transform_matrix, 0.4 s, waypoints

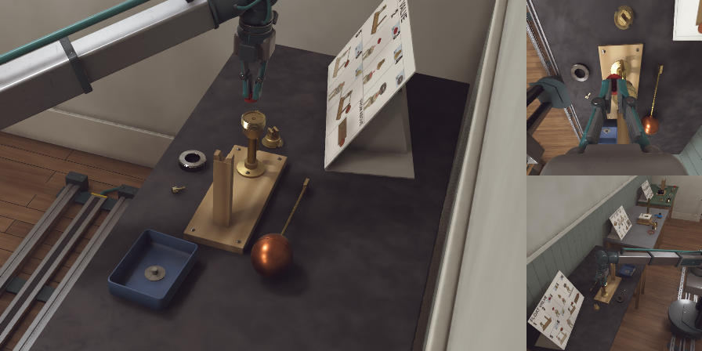R 711 588 185, 0 0 -100, 100 0 0, 8. Camera 1102 -753 1092, -20 75 -63, 95 30 5
matrix: 0.005 1.000 0.002 0.711 1.000 -0.005 0.003 0.588 0.003 0.002 -1.000 0.185; gripper: 0.008

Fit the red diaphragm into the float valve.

matrix: 0.005 1.000 0.002 0.730 1.000 -0.005 0.000 0.546 0.000 0.002 -1.000 0.178
